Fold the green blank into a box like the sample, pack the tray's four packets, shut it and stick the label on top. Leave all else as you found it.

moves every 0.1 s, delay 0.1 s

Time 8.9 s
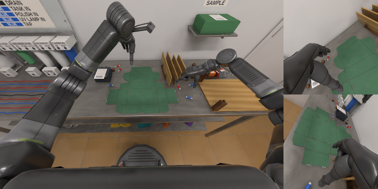C554 R567610351492600498403493524072t515488623i515606624m506544574r490540566l478539560e624571277 L486575369500600500503500400096t515512623i521394624m504394625r487393622l472396602e430569308 E499551

R484498503503491498500e492498512
R492498501
R497499499
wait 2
R499498499
hold
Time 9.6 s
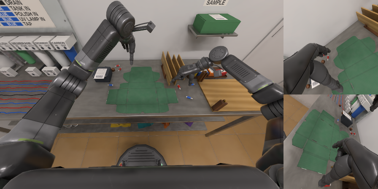C554 R562610352494600500401494514072t515488623i515606624m506544574r490540566l478539560e621570282 L487575369500600500503500400096t515512623i521394624m504394625r487393622l472396602e431568308 E499551

hold
hold
R498497498
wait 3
R499506500t500504501i500497501 L500508495500508500500t500497501i500503501m500504500r500504500l500503502
R498512501t500509502i500491502 L500517491500516500500t500491501i500509501m500509500r500510500l500507504
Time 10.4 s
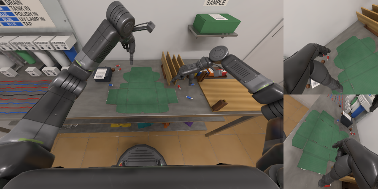C554 R562609352494600500401494514072t515488623i515606624m506544574r490540566l478539560e621570282 L487575369500600500503500400096t515512623i521394624m504394625r487393622l472396602e431568308 E499551

R497517501t500511501i500489501 L500523489500521500500t500488501i500511501m500512500r500512500l500509504
R497517501t500512500i500488499 L500522490500521499500t500488500i500512500m500512500r500512500l501509504
R497517501501499500500t500510495i500489492 L500522490500521499500t500489500i500511500m500512500r500512500l501508503
R498516501t500510490i500488485 L500522489500521499500t500496500i500501500m500502500r500505500l500506502
R498516500t501511483i501489484 L500523489500521500500t500488500i500505500m500503500r500505500l500506501
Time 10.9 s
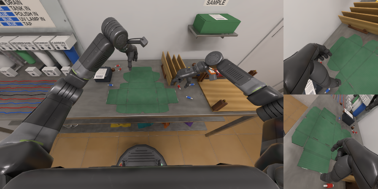C554 R561617353494600501401494513046t515504624i515588623m506544574r490540566l478539560e620573283 L487585365500600500472500404070t515496624i521411626m504410625r488410622l473408608e423577304 E499551

R498515500t501509487i501492491 L500522489501521500500t500498500i500502500m500502500r500502500
R499515500 L500522490501521500500t500497500i500504500m500505500r500503500l500502500
R499514500t500504497 L501522489500521499500t500496500i500502500m500501500r500502500
R499513501t499501500i500498499 L501522490500521499500t501481498i500509500m500504500
R499512501t500505499i501494498m500500498r500500498l501500498 L500523489500521499500t499500500i500500499m500501500
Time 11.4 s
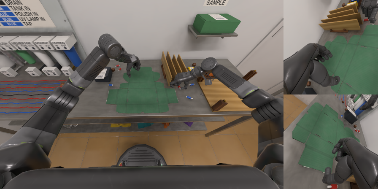C554 R561625353494600501401494513027t517517607i516575608m506544574r490540566l478539560e618576283 L488597360500600501439501421059t515489625i521415626m504415625r488416622l473414609e417585299 E499551

R499511500t500501500i500499500m501500500r499500500l501500500 L500523490500520500500t499506500i500499500m500502500
R499511500i499502501m500500501r500500501 L500523490500521500500
R500511500t500499500i499503501m500500501r500500501l500500501 L500522489500521500500t500504500
R500511500e498502501 L500522489500521499500
R500511500e498502501 L500522489500521500500
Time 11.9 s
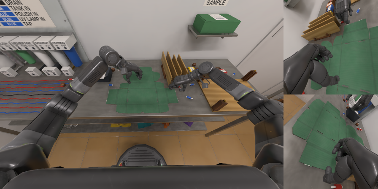C554 R561632354494600501401494513025t516519607i516574608m506544574r490540566l479539559e617579283 L489609355501600501415501448057t514488624i521416626m504417625r488416622l473414609e415590295 E499551

R499510500e497503501 L501522490500521500500
R500511500e497504500 L501523490500520500500
R500510500 L502526491500519499500
R500507499 L506534496500514500500
L511541502500508500500
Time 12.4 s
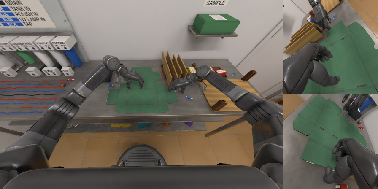C554 R561638355494600501401494513025t516519607i516574608m506544574r490540566l479539559e616581283 L490621351501600500402501481057t515489624i521416626m504417625r488416622l473414609e416593293 E499551

L509542503
L505536502
L501526500
L499516500
L498510499
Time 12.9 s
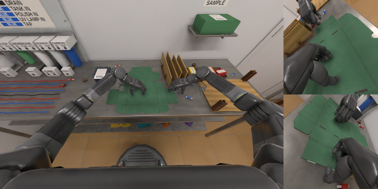C554 R561639354494600501401494513025t516519607i516574608m506544574r490540566l479539559e615581283 L493639352501600500401501488058t515490624i521416626m504417625r488416622l473414609e422599291 E499551

hold
hold
hold
hold
hold
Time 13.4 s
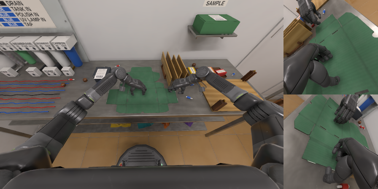C554 R561639355494600501401494513025t516519607i516574608m506544574r490540566l479539559e615581284 L494639353501600500401501488058t515490624i521417626m504417625r488416622l473414609e422599293 E499551

R499499501
R499499502 Li500500499
Lt499498500
Lt499498501
Li500500501
Lm499499501
Lt499498500
R499506501 L497511498
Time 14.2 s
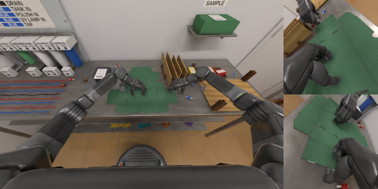C554 R561639355494600501401494513025t516519607i516574608m506544574r490540566l479539559e615581285 L494639353500600500401500488058t515490625i521417626m504417625r488416622l473414609e422599293 E499551

R499516501 L497514498t499497500
R497519501 L498515498
R493512501 L499515499i500500499
R490503501 L499515499
R488501500 L500515499m500498500
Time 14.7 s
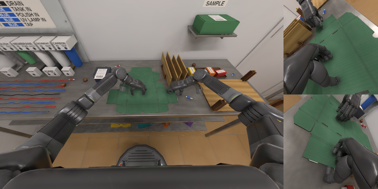C554 R560645356494600501401494513024t516519607i516573607m506544574r490540566l479539559e613584285 L494639353501600501401501487058t515492624i521418625m504418625r488416622l473414609e423599293 E499551

R490501501 Lt499495500
R491501501500500501500i500501500 Lt498493501i500500501m500496501
R492498500t501503499i500501500 Lt498492500m500495501
R492494500 Lt498490500i500498501m500495501
R492490501t501505498 Lt499494500i500499500m500499500
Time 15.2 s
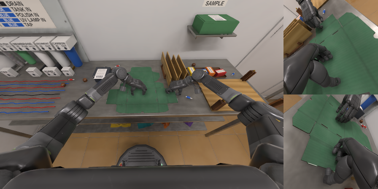C554 R558644356494600502401494513028t515516608i516575607m506544574r490540566l479539559e612584286 L494639354501600501401501487061t515494625i521419625m504417625r488416622l473414609e423599293 E499551

R492487501t502506497 Lt500490500i500503500m500502500
R491486500 Lt500485500i500505500m500504500
R489485500t503507496
R486483500t503507496
R483483500t503507496 Lt500486500
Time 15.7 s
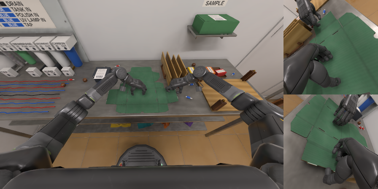C554 R557638356494600502401494513027t516517607i516575607m506544574r490540566l479539559e613582286 L494639354501600501401501487059t516494624i521419625m504420625r488416622l473414609e422599293 E499551

R479485499t503507496 Lt500488500i500503500m500499500
R477490499 Lt500489500i500502500
R473495499t502504498e495498507 Lt500490500
R470500499 Lt500491500i500502500
R468504499t501499501 Li500502500m500499500
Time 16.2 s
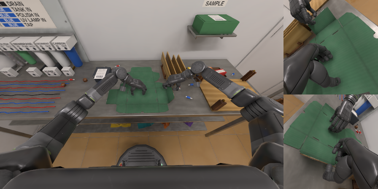C554 R549630356494600502401493513019t518525603i516575607m506544574r490540566l479539559e613579288 L494639354501600501401501487059t515494624i521419625m504419625r488416622l473414609e423599294 E499551

R470508499t501497502 Lt500493500i500502500
R479509499t501495503
R488501501t500496502 Li500502500
R497488499500500500500t499497502 Lt500494500
R501468497500499499500t499498501
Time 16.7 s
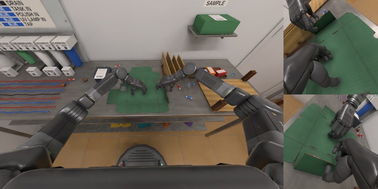C554 R539631355494600501401494513024t519520606i516575608m506544574r490540566l479539560e609581291 L495639353501600500401501488060t516494624i521419625m504419625r488416622l473414609e423599293 E499551

R501453492499497497500t499499501 L496503496
R497450487499494495500 L493483493500498499500t499494500i499500500
R494462487499494495500t499500500e503479506 L487466487501495498500t500496500m500499500e474493494
R496478491 L478457478503490498500i500498500m500498500e461493486
L470462468504487498500t500501500
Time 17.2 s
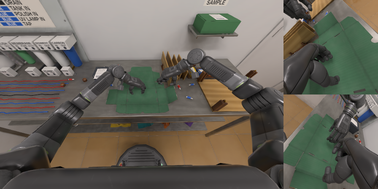C554 R539612349499600500400499506025t517519607i516575607m506544574r490540566l479539560e612572291 L492631349502600501401502483055t515489624i521419625m504418625r488416622l473414609e419598291 E499551

L467465465504485498500
L467466466503485498500
L468467467503485498500
L475475474502488499500
L486486485
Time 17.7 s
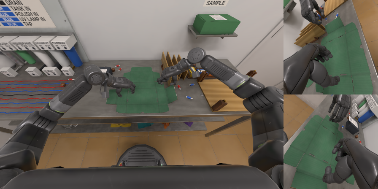C554 R539611349500600500400500506025t517519606i516575607m506544574r490540566l479539560e612571292 L476614333504600509409507459057t515489624i521417625m504417625r488416622l473414609e397596278 E499551

L496496495500499500500
hold
L501500500
hold
hold
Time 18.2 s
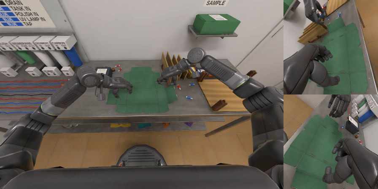C554 R539611349500600500400500506025t517519606i516575607m506544574r490540566l479539560e612571292 L474613331503599509410507456057t515489624i521417625m504417625r488416622l473414609e393594274 E499551

R500499498
R500499498 L500499499
R500499498
hold
L499499499
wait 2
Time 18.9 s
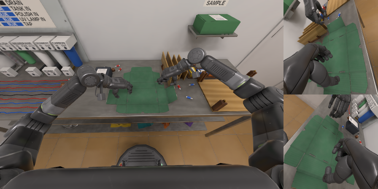C554 R539611349500600500400500506025t517519606i516575608m506544574r490540566l479539560e612571292 L474612331503600509410507457057t515489624i521417625m504417625r488416622l473414609e393594274 E499551

Rt500496505i499507504m500501505r500500501
Rt500483513i500525507m499510521r499502514l500499504 L500499499
Rt500466512i502543503m497544539r497525541l499506529
Rt499455498i505541496m498577529r496565544l495540545
Rt497463488i504525493m499573508r498586519l488577524
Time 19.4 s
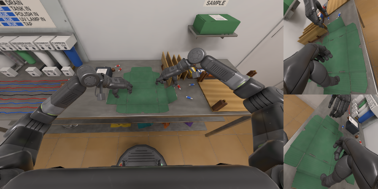C554 R539611349500600500400500506082t517493621i517611614m505570610r488552599l479540580e612571292 L474612331503600509410507457057t515489624i521417625m504417625r488416622l473414609e393594274 E499551

Rt496480487i503512494l490573496
Rt499493492l497541482
Ri501503499m500504498r501508495l502513489
Rl501506493
Rl500505495 Lt500502501i500496501m500505499r500501500
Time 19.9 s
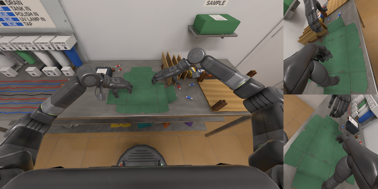C554 R539611349500600500400500506096t515464606i521630607m504630608r487630605l470621588e612571292 L474612331503599509410507457057t515489624i521417625m504417625r488416622l473414609e393594274 E499551

Lt500509501i498489501m500520490r500516495l501507501
Lt500517500i496483500m501533472r501537477l504528495
Lt500519499i495483498m502531459r502538459l507546472
Lt500513498m501516465r502523453l505536454
Lm501505480r501507470l502513462
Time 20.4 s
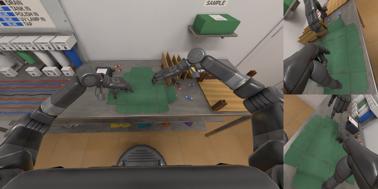C554 R539611349500600500400500506096t515464606i521630607m504630608r488631605l469624585e612571292 L474612331503599509410507457068t515508624i516397625m505454588r489457587l478456591e393594274 E499551

Lm501501492l500500480
Lr500500497l501500495
R498500499t500503503i500497503m500497503r500497503l501497504 L501500498500499500500t500498501i499503501l500500497
R491502500t500508507i500491507m500491507r500491507l502492508 L505503496500494500500t500492501i499508501m500500499
R483504501501499500500t500511509i500487510m500487510r500487510l502489511 L510507494499488499500t500488501i500512501
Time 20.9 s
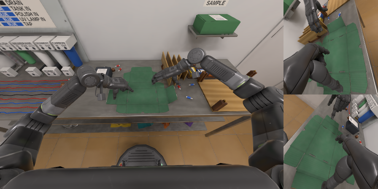C554 R538612349500600500400500506096t515465608i521628609m504629610r488629606l470622587e612571292 L474613331503599509411507455069t515511623i515398625m506456575r490460567l479461561e393594274 E499551

R477505501502499500500t500510507i500487509m500487509r500488509l501488510 L512509493499485499500t500487501i500512497
R476505501t500507505i500488508m500488508r500488508l500489508 L513509493499485499500i500510491
R476506501501499500500t500505503i500488507m500488507r500488507l500491506 L513509492500485499500i500511484
R477506502t500504503i500489506m500488505r500488505l500491506 L514509492500485499500t500499497i501511486
R476506501502499501500t500504503i500488504m500488502r500488502l501493504 L513510492499485499500t500495493i501504493
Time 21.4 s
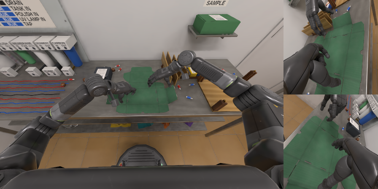C554 R527615350500600502400500505096t515479618i521608623m504608624r488609620l472604603e606573296 L481618328503600509425508435043t515496625i515420613m506456574r490460566l478461560e397600273 E499551

R477505501502499501500t500507504i500490502m500489500r500489500l501494503 L513509493499485499500t501490485i501503497
R477505501502499500500t500508504i500494500m500496500r500495500 L513509492499485499500t501489484i501502499
R477505502502499500500t500511504i500497500m500497500r500497500 L513509493500485499500t500491490i500500499
R478508502t500512502 L513509493499485499500t499496500i501506498m500500499r500500499l501500499
R480514502501499501500t500504501m499500500 L513510492499485499500t500500499i500501500m500501500
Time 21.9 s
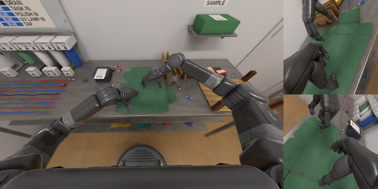C554 R516618351499600505400499503090t515491624i521596626m504596625r488597621l473597606e599576300 L487623325503600508444508417027t516482608i516424607m506456574r490460566l478461560e405608272 E499551

R484528503t500508502i500494500m500496500e487511503 L514510492499485499500t500500498i500501500
R489541502t500501500i500500499m500499500 L515511492500486500500t501493496i501506498m500500498r500499498l500500498
R495546501t500506501i500500501m500499500 L516511493500487500500t500501499i500499501m500499500r500500501l500500501
R498541501501500500500t500516501i500495501m500496500 L517511493500488500500t500499500i499499501m500500501r500500501l500500501
R500530500t500500499i500501500m500501500 L518512493500490500500t500502500i499496501
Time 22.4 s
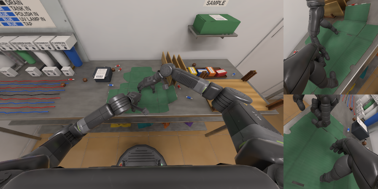C554 R510635352498600505400498502079t515500626i521594626m504594625r488596621l473597606e592583301 L495628322502600507467507406023t516480606i517428607m506456573r490460565l479461559e417615271 E499551

R499520499t500501500i500499500m500499500 L520513493500491500500
R501514498t500493498i500504499m500503500 L521514494500492499500
Rt500494499 L522515495500492499500
Rt501495499 L522516496500493500500
Rt501495499i500502500 L522515497501493501500
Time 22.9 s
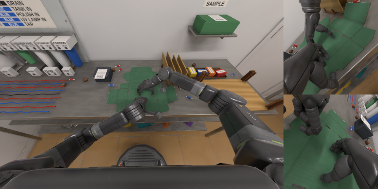C554 R509640353499600506400499502078t514501625i521593626m504595625r488596621l473597606e590586302 L505635320502600507481508402024t516481606i516426607m506457575r490460566l478461560e430621270 E499551

Rt501494499i500502500 L515510498
L506503500500498500500
Ri500502499 L500500501
Rt501493499
hold
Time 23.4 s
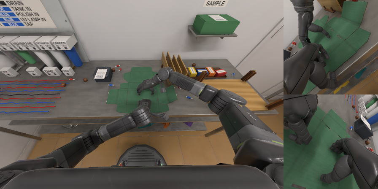C554 R509640353499600506400499502079t514501624i521595625m504595625r488596621l473597606e590586302 L510639318501600508487508401024t516481606i516426607m506457575r490460566l478461560e436623268 E499551

Rt501493499i500500501
Rt501492500i500499501
Ri500499500 L501500503
hold
Rt502492499
hold
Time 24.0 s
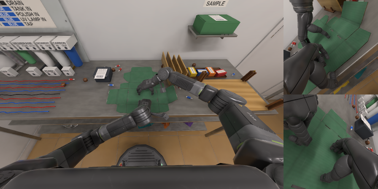C554 R509640353500600506400500502080t515500625i521595625m504595625r488596621l473597606e590586302 L510639319501600508486508401024t516481606i516426607m506457575r490460566l478461560e437623268 E499551

Rt502491498
hold
R506513499t502491498 L501504502
R505516499t502495499 L500514504
R505518499t502496499 L500520507
R506518498t502497500 L500514509e495499501
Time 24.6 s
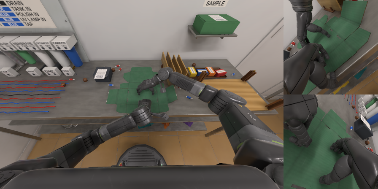C554 R508640353499600507400499502085t515495624i521595625m504595625r488596621l473597606e590586302 L510641320501600508486508401024t516481606i516426607m506457575r490460566l478461560e436623268 E499551

R506518497t502498500 L500505511
R506518496t502499500 L500501512
Rt502500500i500500501 L500501511
R506518496t503501500
Ri501500501 L500500507t500497499
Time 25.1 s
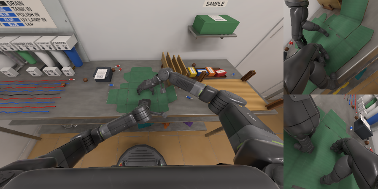C554 R508640354499600507400498502085t514495624i520595625m503595625r488596621l473597606e590586302 L510644323501600507486507401027t516483607i516426607m506457575r490460566l478461560e435623270 E499551

Rt505501501i502500500 L500495507t500496499
Rt505502501 L500490507t500495499
Ri503499500 L500487507t500494498
Rt506503501 L500486508t500493497
Rm500499501 L500485509t500492496
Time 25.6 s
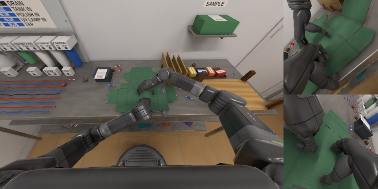C554 R509640354499600507400498503085t513496624i520595625m504596625r488596621l473597606e590586302 L510642324501600507486507401028t517485608i516426607m506457575r490460566l478461560e436622271 E499551

Rt506504501i503499500 L500483512
Rt506505501 L501481515t499491495
L500482515t498495497
Rt507506501 L500488506t499502501
Rt507507501 L498494497t499504502
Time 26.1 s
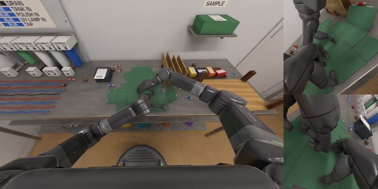C554 R508640353498600507400498502085t514495624i522596625m504595625r488596621l473597606e590586301 L509634328501600508487508401020t517477604i516426607m506457575r490460566l478461560e438620274 E499551

R505518496 L494497486
Rt507508502 L485500481502499500500
Rt507508502i500498501 L474505484504497501500e474504485
Rt508509502m500498501 L465509491506495502500e466503483
Ri499497500 L461512496507494502500e463501480
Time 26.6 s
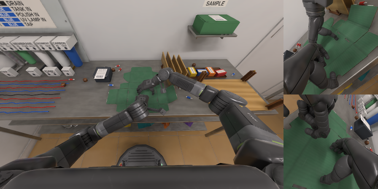C554 R509640353499600508400499502085t514496624i522596625m504596625r488596621l473597606e590586301 L504633322500599511488511401024t516480606i516426607m506457575r490460566l478461560e432621271 E499551

Rt504506501i499498500m500499500 L460514497508493502500e462500476
Rt502510501i499496500m500498500 L459514498508493502500e462497475
Rt502516501i499493501m500496500 L465511498507494501500e468496478
Rt502515501 L479507499
Rt503512501i500494501
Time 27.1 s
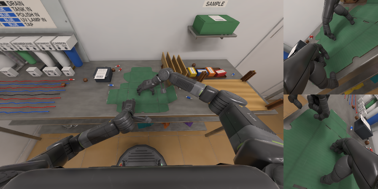C554 R509640353499600507400499502084t513496624i521596625m503596625r488596621l473597606e590586301 L485639320496597523498523403024t516480606i516426607m506457575r490460566l478461560e415621260 E499551

Rt503510502i500495501
Rt503508501i500496500m501498500
Rt503507501i500497500
Rt503506501m501499500
Rt503505502i500498501
Rt503505501 L500501503
Rt503504501m500500501
